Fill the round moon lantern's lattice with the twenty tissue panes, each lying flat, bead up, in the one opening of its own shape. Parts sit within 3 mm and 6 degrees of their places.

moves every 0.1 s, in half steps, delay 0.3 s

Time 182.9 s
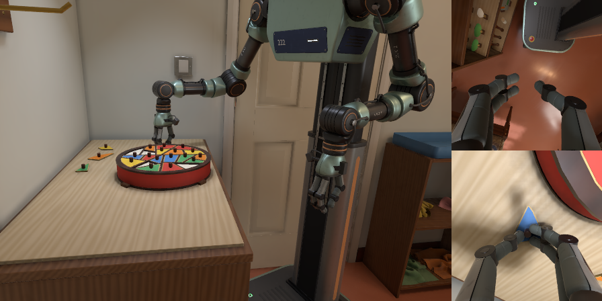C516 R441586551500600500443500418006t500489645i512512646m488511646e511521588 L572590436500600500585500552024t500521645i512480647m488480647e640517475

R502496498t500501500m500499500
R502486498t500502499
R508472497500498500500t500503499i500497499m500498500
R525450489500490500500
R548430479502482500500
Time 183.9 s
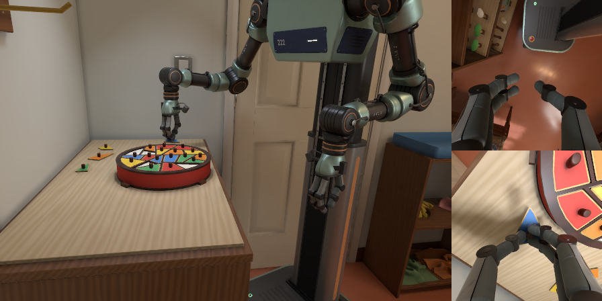C516 R458567543500600500464500407001t500491644i512510646m488509646e516518595 L572590436500600500585500552024t500521645i512480647m488480647e640517475

R549494474500480498500m500497499
R523500487t500502500i500498500m500499500
Rt500501500
hold
Ri500497499
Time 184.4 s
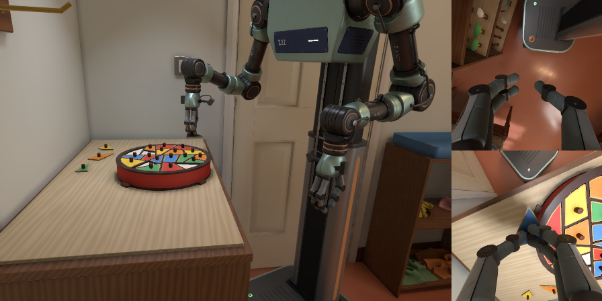C516 R473564535500600500484500401000t500492644i512510646m488508646e528525589 L572590436500600500585500552024t500521645i512480647m488480647e640517475

hold
Ri500498499
Rt500501500m500501500 B500500503
B500499512
Rt500500501i500499500 B499498526
B499496540
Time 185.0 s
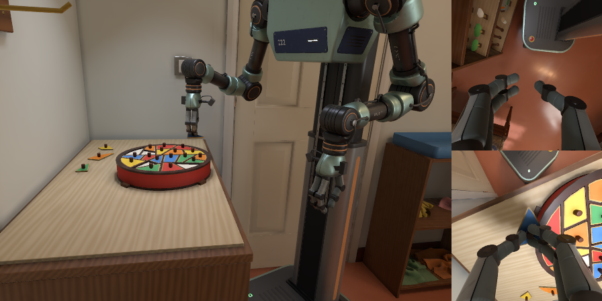C516 R473564535500600500484500401000t500491645i512510647m488508646e528525588 L572590436500600500585500552024t500521645i512480647m488480647e640517476

B499495552
Rt500501499m500499500 B499494563
Ri500498499 B499494571
B499494577
R502498500i500498500 B499494579
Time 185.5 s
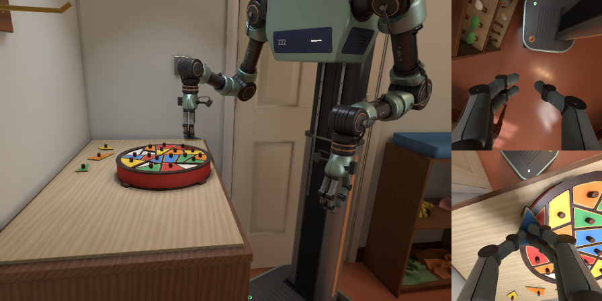C516 R469564523500600500496500400002t500491646i512510647m488509646e516525581 L581590437500600500578500562024t500521645i512480647m488480647e643517486

B498493580
B498493578
B499494571
B499495565
B499495554
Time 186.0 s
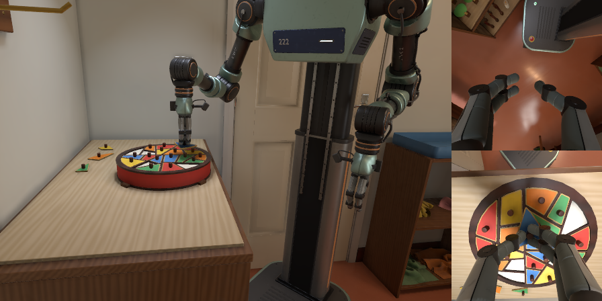C516 R469564494500600500524500403001t500491645i512509647m488508646e497525563 L599590442500600500558500581024t500521645i512480647m488480647e646517507

B499496544
B500497531
B500499516
hold
hold
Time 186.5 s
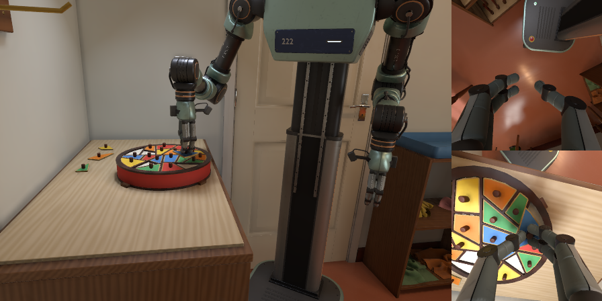C516 R473564474500600500543500410001t500491645i512509647m488508646e488525549 L611590449500600500541500591024t500521645i512480647m488480647e644517520

B500500500
R501504506
R499510510
R499510510
R501504506
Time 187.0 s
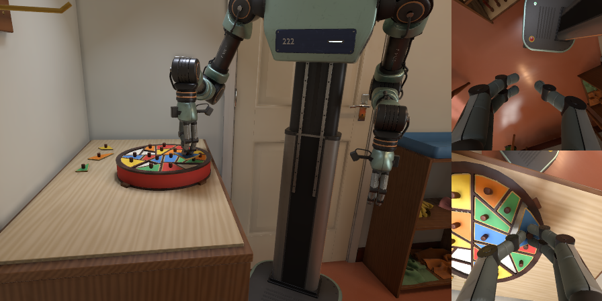C516 R473565473500600500544500410001t500491645i512509647m488508646e487525549 L612590450500600500539500592024t500521645i512480647m488480647e644517521

R500500502
hold
hold
hold
R502510504500508500500
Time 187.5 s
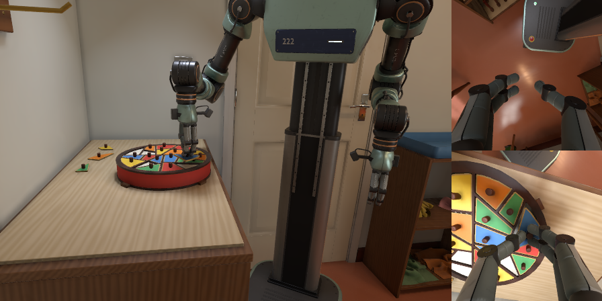C516 R473566474500600500544500410001t500491645i512509647m488508646e487524551 L612590450500600500539500592024t500521645i512480647m488480647e644517521

R505520508500514500500
R505528508500514500500
R504528504500508500500
R502522502
R502516500
hold
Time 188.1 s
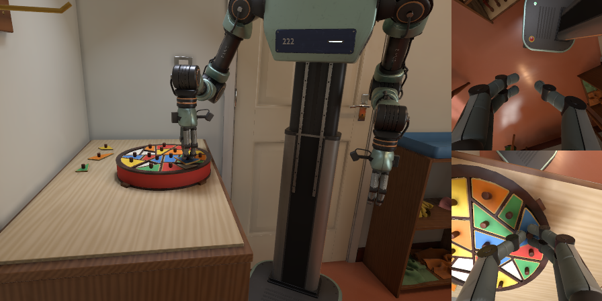C516 R473571475500600500537500407001t500491645i512509647m488508646e490525552 L612590450500600500539500592024t500521645i512480647m488480647e644517521

hold
hold
Rt500499500i500500499m500501500
R500496500t500495500i500505499m500505500
Rt500490500i500510500m500510501
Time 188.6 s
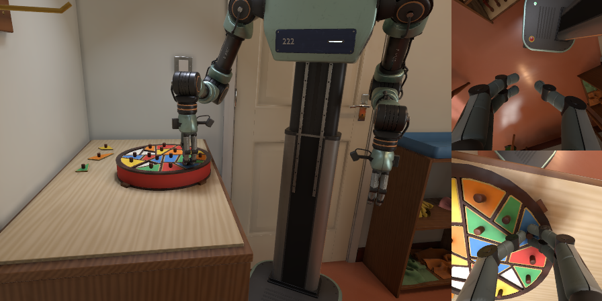C516 R474574475500600500537500407001t500491645i512509647m488508646e491525552 L612590450500600500539500592024t500521645i512480647m488480647e644517521

R500494500t500489500i500510500m500511500
R500486500m500508500
R496474502i500504500
R478462504500502500500t500499500
R453458509500504500500
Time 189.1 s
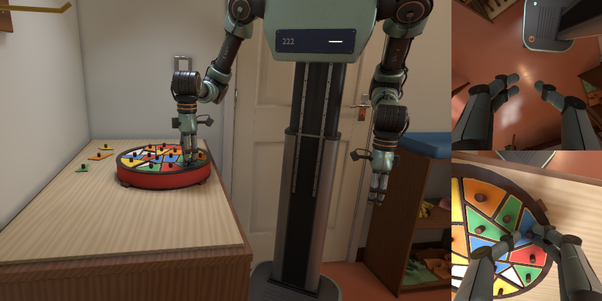C516 R473572475500600500537500407022t500479646i512519647m488519646e490525552 L612590450500600500539500592024t500521645i512480647m488480647e644517521

R421468515500508500500
R402486519500510500500
R384494523500510500500
R376496524500510500500
R368496525500512500500
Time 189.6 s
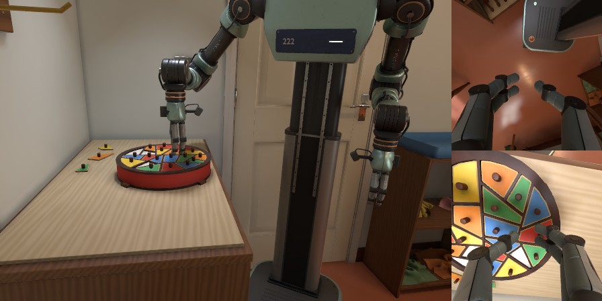C516 R456565479500600500532500405025t500478646i512521647m488520646e467508557 L612590450500600500539500592024t500521645i512480647m488480647e644517521

R372498524500512500500
R368498525500512500500
R370498525500510502500
R370504525500510502500
R370512525500512502500
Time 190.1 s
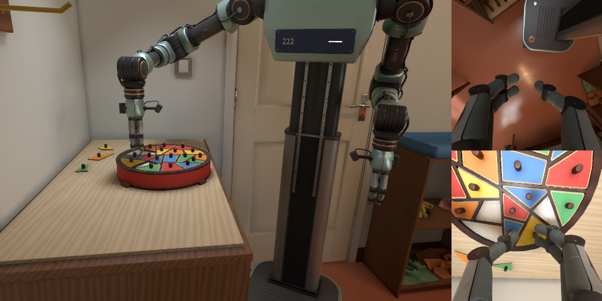C516 R423565485501600500522500402025t500478646i512521647m488520646e451487557 L612590450500600500539500592024t500521645i512480647m488480647e644517521

R384528523500510502500
R400542519500508502500
R415548516500508502500
R427548514500508502500
R443542510
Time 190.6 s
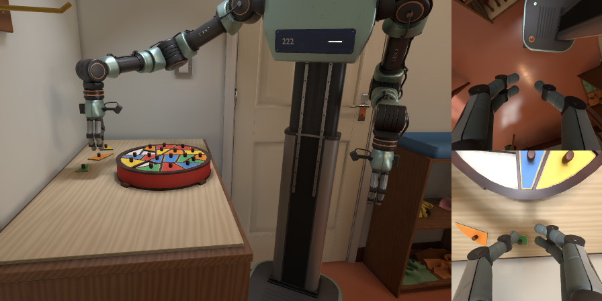C516 R394570491501600500514499401025t500478646i512521647m488520646e452497543 L612590450500600500539500592024t500521645i512480647m488480647e644517521

R468528506
R490512501
R500502502502500504500
hold
hold
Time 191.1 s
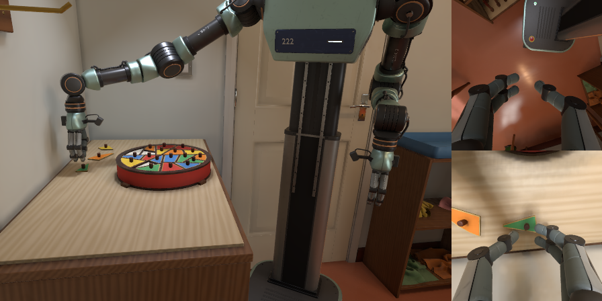C516 R382579493501600499510499401025t500478646i512521647m488520646e451499526 L612590450500600500539500592024t500521645i512480647m488480647e644517521

R502498500500500500500
hold
hold
R504508500t500505500i500496500m500496500
R504520500i500495500m500495500
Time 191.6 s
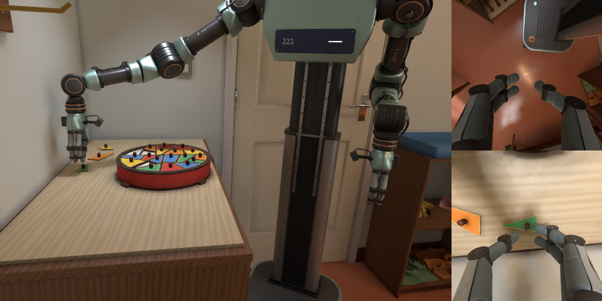C516 R382579493500600500510500400025t500478646i512521647m488520646e451500526 L612590450500600500539500592024t500521645i512480647m488480647e644517521

R504530500t500505500i500495500
R502528498t500505500i500495500m500495500
R502520500t500505500i500495500m500495500
R502508500t500505500i500495500m500495500
Rt500501500i500499500m500499500
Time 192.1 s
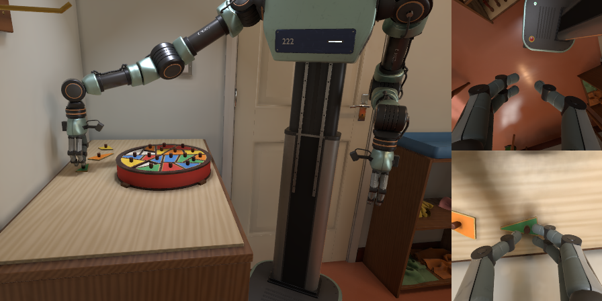C516 R382585493500600500510500401014t500484646i512515647m488515646e451500521 L612590450500600500539500592024t500521645i512480647m488480647e644517521

R502498502t500504498i500497499m500497499
Rt500507497i500495498m500496498
R502498502
Rt500505498i500494498
R502496500
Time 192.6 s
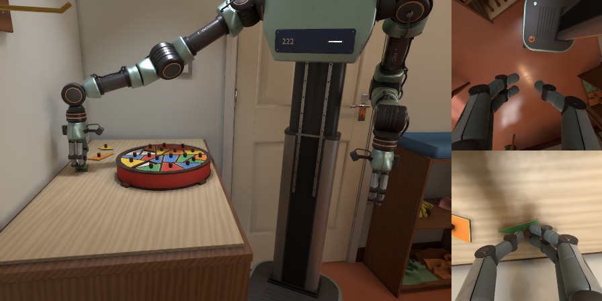C516 R382586493500600500510500401004t500490645i512512647m488509645e451500520 L612590450500600500539500592024t500521645i512480647m488480647e644517521

R502486500m500499500
R506474499500496500500
R516454498500484500500
R530440495500472500500
R545434489500456500500
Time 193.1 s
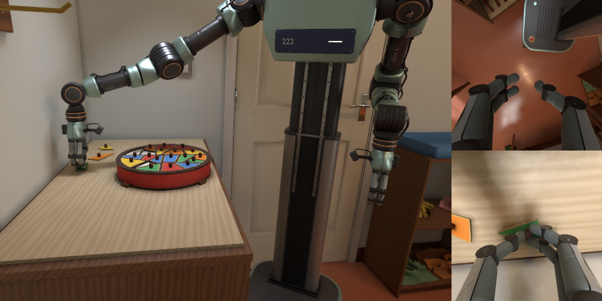C516 R382584493500600500511500401003t500490644i512512647m488508645e451500522 L612590450500600500539500592024t500521645i512480647m488480647e644517521

R562436483500436500500
R578442475500420500500
R591456472500406498500
R601472469500396498500
R607486466500388498500
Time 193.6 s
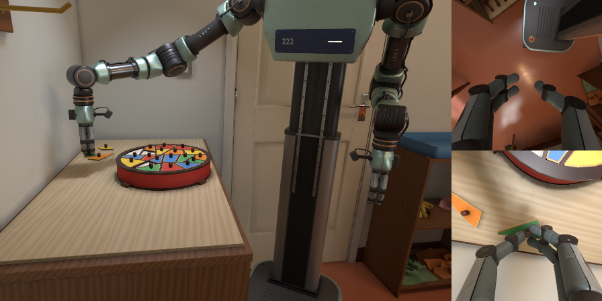C516 R394570489499600501553501415003t500490644i512512647m488507645e452498542 L612590450500600500539500592024t500521645i512480647m488480647e644517521

R605494466500388498500
R605498468500388498500
R603498468500390498500
R601498469500392498500t500503499i500493497
R597498469500398498500
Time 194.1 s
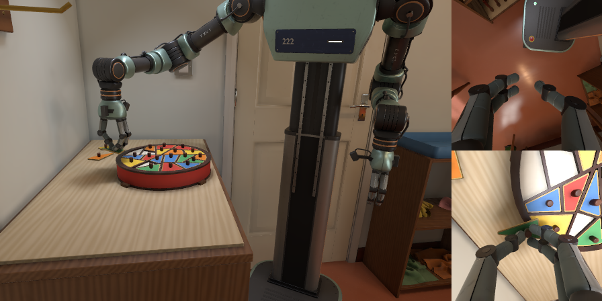C516 R420566481499600501600501495003t500490644i512512647m488507645e455496551 L612590450500600500539500592024t500521645i512480647m488480647e644517521

R580498475500416500500
R557498484500440500500
R531498490500466498500
R514500496500486498500
hold
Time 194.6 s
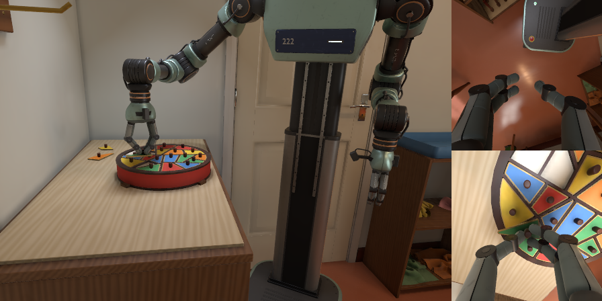C516 R441566474499600500574500568003t500490645i512512646m488507645e462507550 L612590450500600500539500592024t500521645i512480647m488480647e644517521

R502498500500500500500
hold
hold
R502510502500494500500
R500520502500488500500
R500528502500490500500
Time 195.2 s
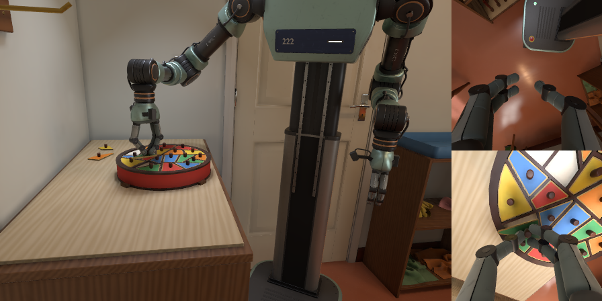C516 R443566473500600500569500572003t500490645i512512646m488507645e463508550 L612590450500600500539500592024t500521645i512480647m488480647e644517521

R500526500500494502500
R502522500
R502514500
hold
hold
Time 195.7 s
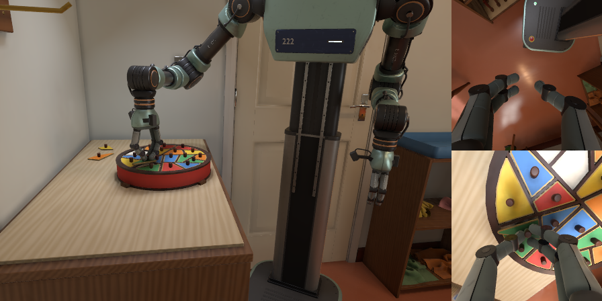C516 R442572473500600500564500577003t500490645i512512646m488507645e467512549 L612590450500600500539500592024t500521645i512480647m488480647e644517521

hold
Rt500502499i500497499
Rt500499500i500499500
R502496500t500498500i500502500m500502500
R502492500t500497500i500503500m500503500
R502484500t500497500i500504500m500505500
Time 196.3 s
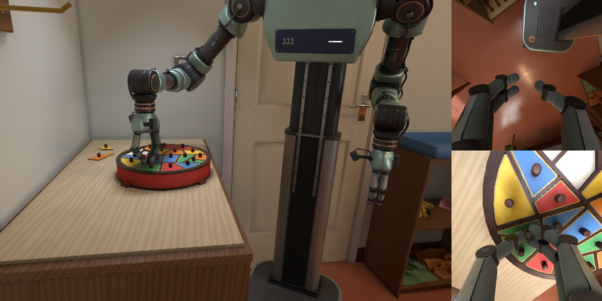C516 R442574473500600500564500577003t500490645i512512646m488507645e468513548 L612590450500600500539500592024t500521645i512480647m488480647e644517521

R502474502t500492500i500507500m500509501
R502464502500498500500m500509501
R502456502t500494500m500507501
R502468500500498500500m500504501
R502482500m500503501
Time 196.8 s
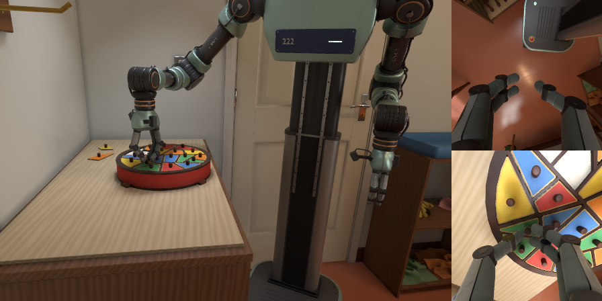C516 R442570473500600500564500577016t500483645i512517646m488514645e465510549 L612590450500600500539500592024t500521645i512480647m488480647e644517521

hold
hold
hold
B496498500
B486491499
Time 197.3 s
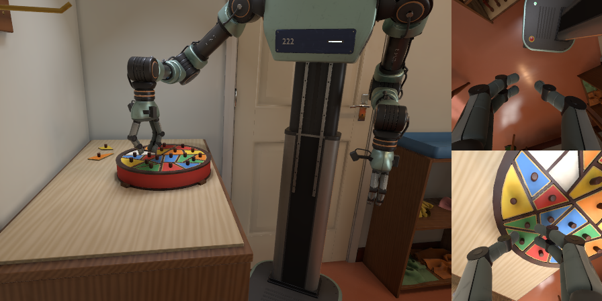C516 R442565473500600500563500578024t500479645i512520647m488520647e462507550 L612590450500600500539500592024t500521645i512480647m488480647e644517521

B473482497
B463475496
B460473496
B465477497
B480487498
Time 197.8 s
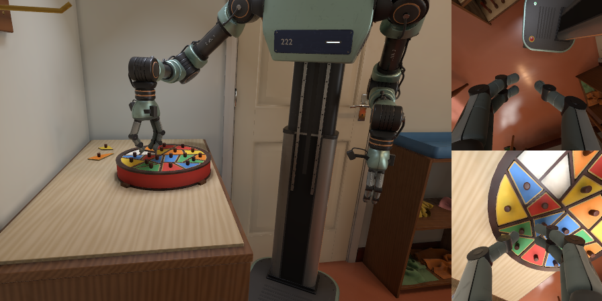C516 R441565484499600501564500577024t500479645i512520647m488520647e461506562 L611590459500600501540500592024t500521645i512480647m488480647e643516532

hold
hold
hold
hold
hold
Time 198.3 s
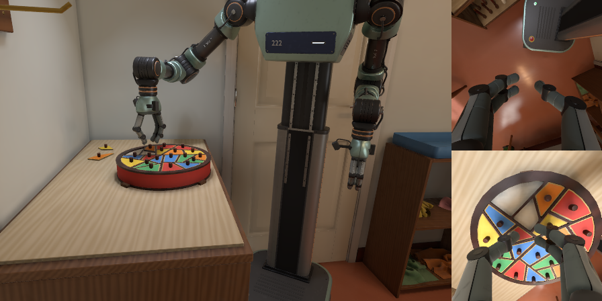C516 R439565498500600500564500577025t500479645i512520647m488520647e460508573 L608590472500600500540500591024t500521645i512480647m488480647e642517542

hold
hold
hold
hold
R502498496
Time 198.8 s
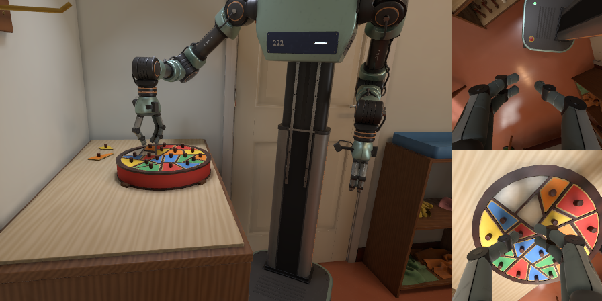C516 R439565498500600500564500577025t500479645i512520647m488520647e460507573 L608589472500600500540500592024t500521645i512480647m488480647e641517542

R498498502500502500500
R487498510500510500500
R472498517500524500500
R443498529500546500500
R416498542500568500500
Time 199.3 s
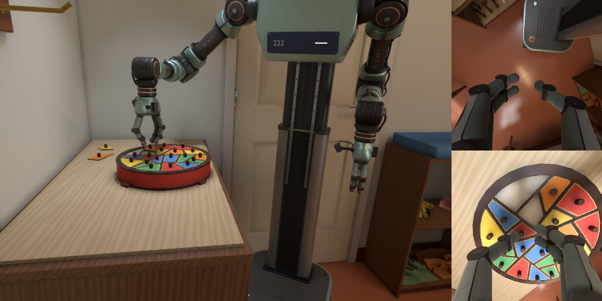C516 R438565497500600500566500575025t500479645i512520647m488520647e459506574 L608590471500600500540500592024t500521645i512480647m488480647e641517542

R393498552500586500500
R384500557500592500500
R381506556500594502500
R381514556500592502500
R385532553500590502500
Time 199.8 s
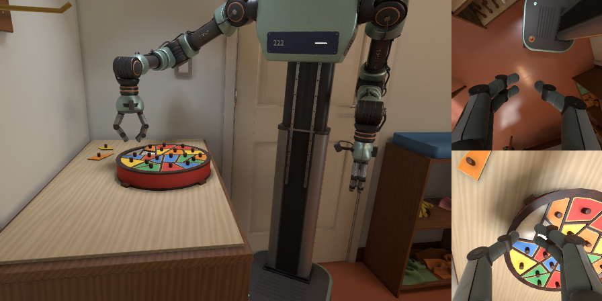C516 R413565510501600501599499517025t500479645i512520647m488520647e449490578 L608590471500600500540500592024t500521645i512480647m488480647e641517542

R395550550500584502500
R414558542500572502500
R437550531500552502500
R464534518500532502500
R487514508502514502500
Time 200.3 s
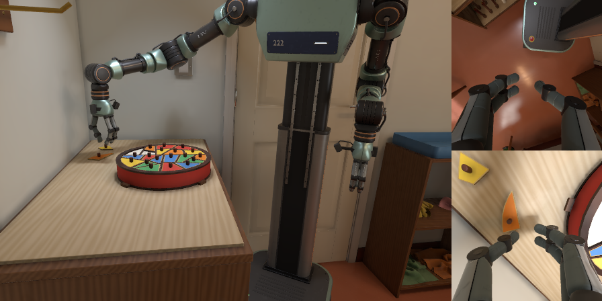C516 R388574522501600500587499451025t500479645i512520647m488520647e449496568 L608590471500600500540500592024t500521645i512480647m488480647e641517542

R500502502
hold
hold
hold
R500508500t500501500i500498500m500498500
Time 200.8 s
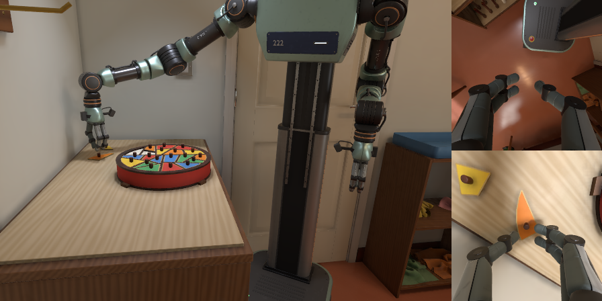C516 R383579524501600501579500439025t500479645i512520647m488520647e449499561 L608590471500600500540500592024t500521645i512480647m488480647e641517542

R500520500t500504500i500495500m500495500
R502530500
R504530500t500504501i500495500m500495500
R502520500t500504501i500495500m500495500
R502508500t500504500i500495500m500495500
R502500502t500505500i500495500m500495500
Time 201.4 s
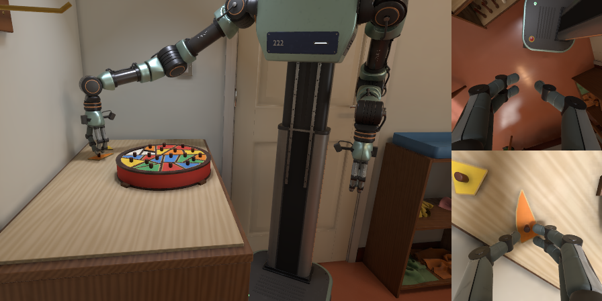C516 R382584524501600501579500439017t500482645i512516647m488516647e450501557 L608590471500600500540500592024t500521645i512480647m488480647e641517542

R502498502t500504499i500498499m500498499
Rt500503500i500498500m500498500
Rt500502499i500497499m500498499
Rt500505498i500495498m500496499
R502496500t500503498m500497499
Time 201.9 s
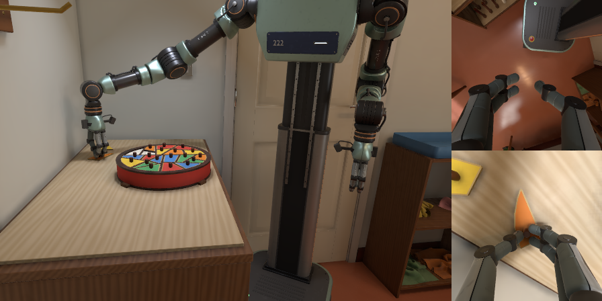C516 R382586524500600501579500439007t500487646i512511647m488510646e450502556 L608590471500600500540500592024t500521645i512480647m488480647e641517542

R504486500t500504498
R506472497
R519448492500498500500i500495499m500499500
R538428482498494500500
R567420468498488500500
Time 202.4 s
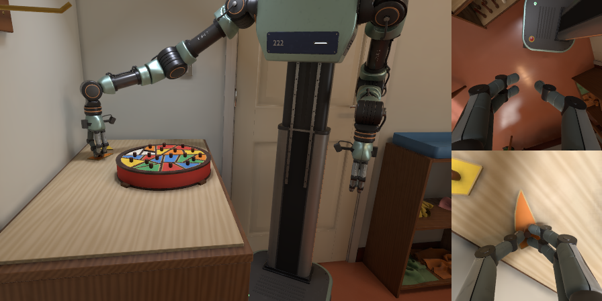C516 R383585524500600501579500439003t500489645i512511646m488507645e450501558 L608590471500600500540500592024t500521645i512480647m488480647e641517542

R592426456500484500500t500504499i500494498m500499500
R607450448500484498500m500499499
R608470444500484498500t500505498i500493497
R604488444500484498500m500499499
R597494449500484498500
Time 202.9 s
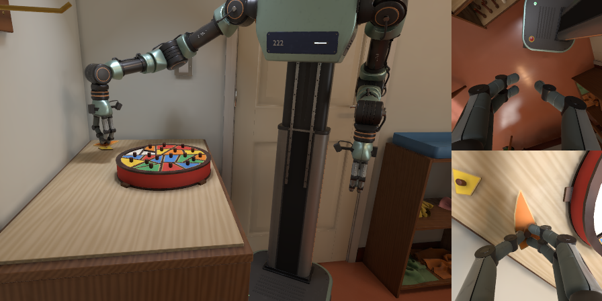C516 R397568516499600501584501446003t500489645i512511647m488506645e449491575 L608590471500600500540500592024t500521645i512480647m488480647e641517542

R582498459498486498500
R557498471498490500500
R532498484500494500500
R513498492
hold
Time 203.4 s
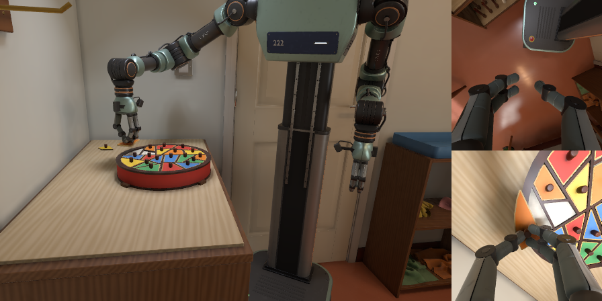C516 R420566504500600500591500458002t500489645i512510647m488505644e453497576 L608590471500600500540500592024t500521645i512480647m488480647e641517542

hold
hold
hold
R504508502500496500500
R504520502500492500500
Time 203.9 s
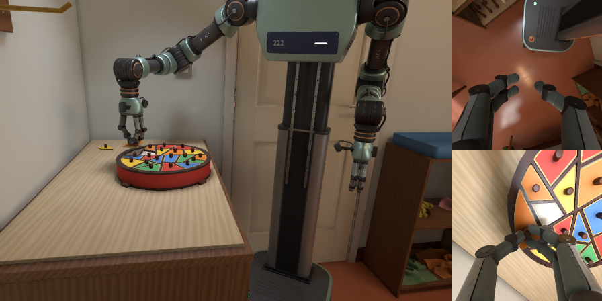C516 R423566502500600500591500459002t500489645i512511647m488505644e453498575 L608590471500600500540500592024t500521645i512480647m488480647e641517542

R504528502
R502528502500496500500
R502520502
R502514500
R502506500
